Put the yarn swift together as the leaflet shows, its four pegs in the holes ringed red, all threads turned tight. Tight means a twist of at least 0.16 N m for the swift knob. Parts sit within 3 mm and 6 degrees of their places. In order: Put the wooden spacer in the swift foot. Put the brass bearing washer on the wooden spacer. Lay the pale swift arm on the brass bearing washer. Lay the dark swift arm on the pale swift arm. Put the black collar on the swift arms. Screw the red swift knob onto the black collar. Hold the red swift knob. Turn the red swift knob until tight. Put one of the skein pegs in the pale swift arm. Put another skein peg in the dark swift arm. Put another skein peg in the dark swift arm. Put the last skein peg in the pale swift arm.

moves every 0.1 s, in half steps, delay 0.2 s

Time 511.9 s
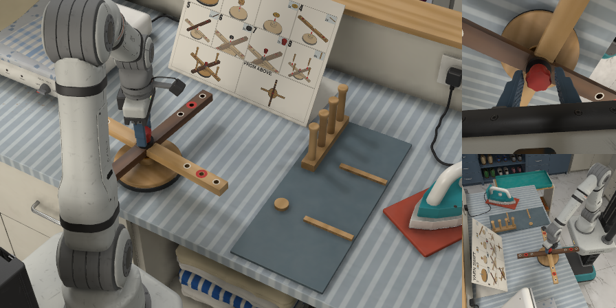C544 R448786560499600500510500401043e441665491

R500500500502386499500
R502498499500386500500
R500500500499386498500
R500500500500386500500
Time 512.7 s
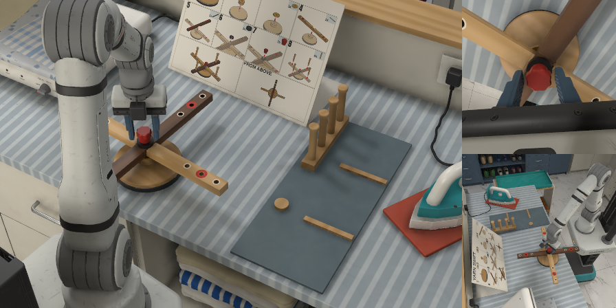C544 R448786559500600500599500510043e441665491

R500498500500386497500
R500500500499386498500
R500500500500386500500
R500500500500388500500
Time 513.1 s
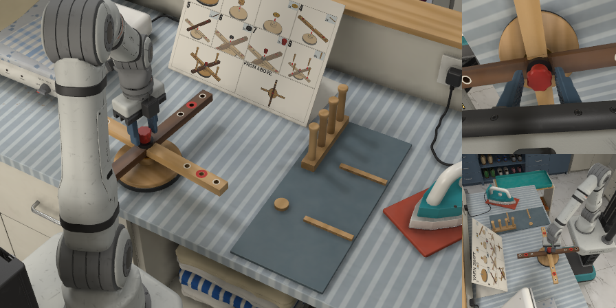C544 R448786560501600500559500581043e441665491

R500498500502388499500
R500500500500386500500
R500500500500386500500
R500500500500386500500
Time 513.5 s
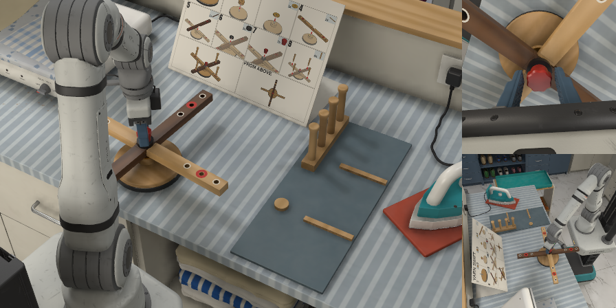C544 R448786560500600500470500595043e441665491

R500500500502394499500
R500500500502432499500
R500500500500474500500
hold
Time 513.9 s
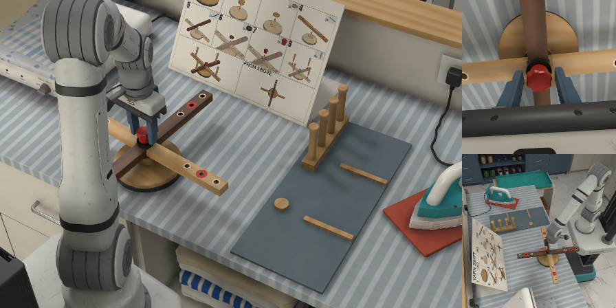C544 R448786560500600501417500556043e441665491

hold
R500498500500500500460
R500498500500500500460
R500500500500500500460
R500500500500500500466
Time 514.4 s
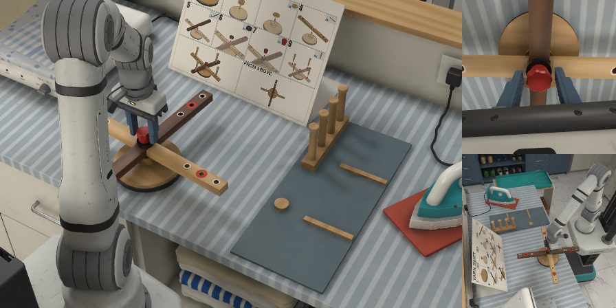C544 R448786560500600500414500552042e441665491

R500500500500508500500
R500500500500546500500
R500500500500586500500
R500500500500604500500
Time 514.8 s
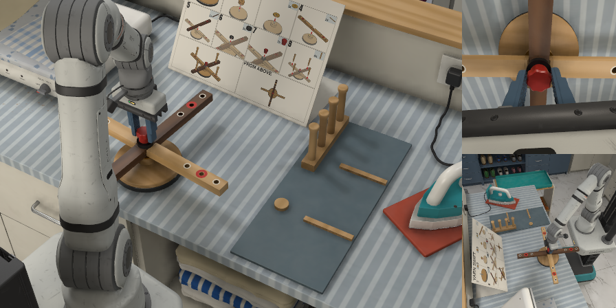C544 R448786560500600500415500553033e441665491

R500500500500608500500
R500500500500610500500
R500500500500610500500
R502500499501610502500
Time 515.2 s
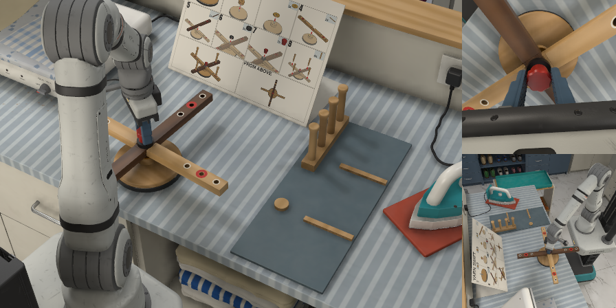C544 R448786560501600500469500595033e441665491

R502500499501608502500
R502500499498608501500
R500500497498610501500
R500500497500610500500
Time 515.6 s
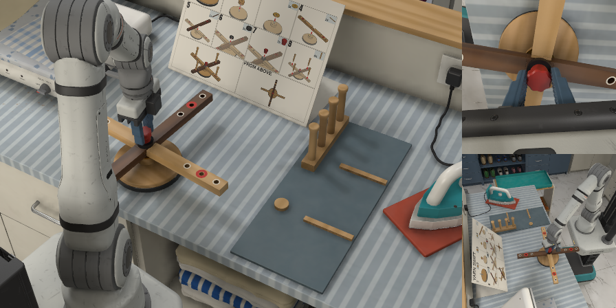C544 R448786560501600500547500588033e441665491

R500500497501610502500
R499500498500610503500
R499500498500610503500
R499500498500610503500
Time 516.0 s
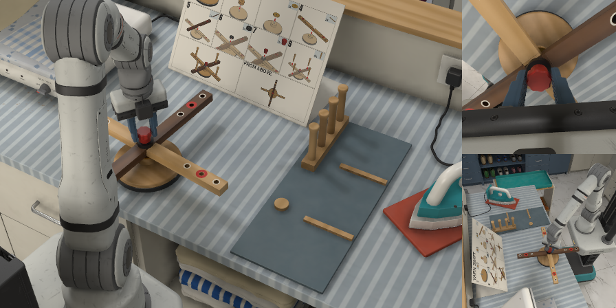C544 R448786560501600500596499528033e441665491

R499500498500608503500
R499500498500602503500
R499500498500594503500
R499500498501586502500
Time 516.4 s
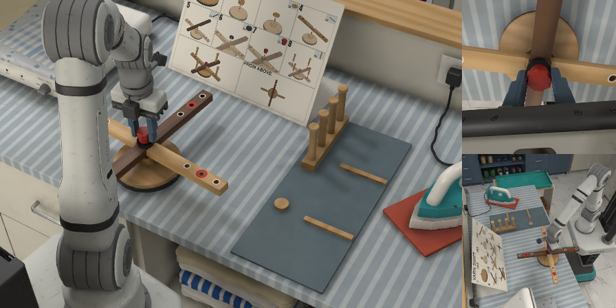C544 R448786560501600500587499450033e441665491

R500500500501574502500
R500500500500546500500
R502500499500520500500
hold
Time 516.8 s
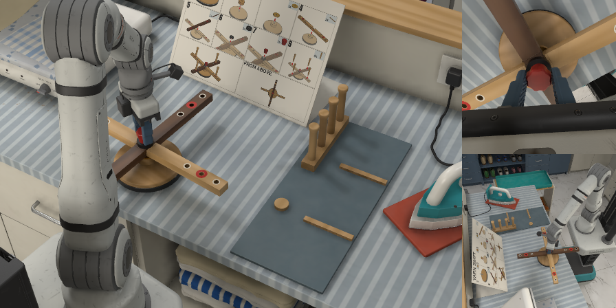C544 R448786560500600500543500410033e441665491

hold
R502500499500502500513
hold
hold
hold
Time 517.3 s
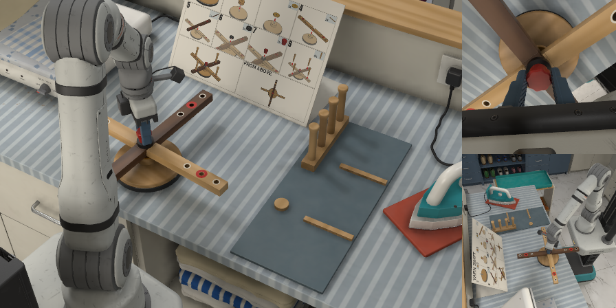C544 R448786560500600500536500407033e441665491

hold
hold
R500496500
R500478500
